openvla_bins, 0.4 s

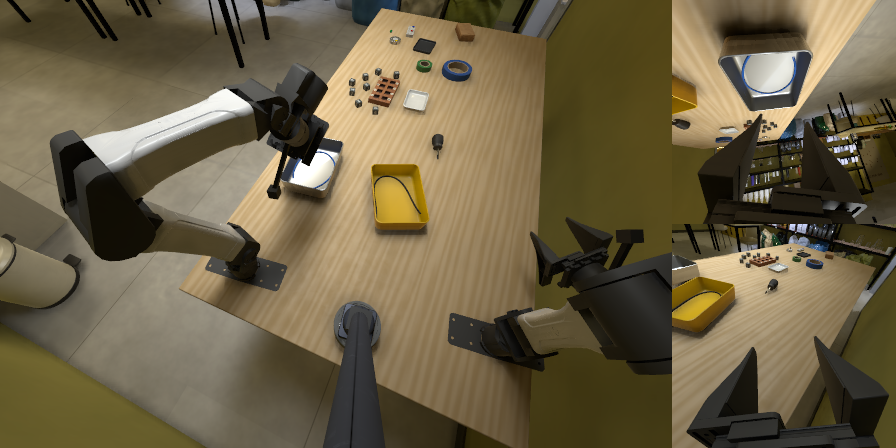R 466 11 562, -19 -63 75, 91 -40 -11, 75. L -101 -170 644, 4 -19 98, -88 -47 -5, 55. Camera 628, 0 -49 -87

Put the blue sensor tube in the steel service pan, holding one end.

128 128 128 128 128 128 255 113 137 104 131 126 129 186
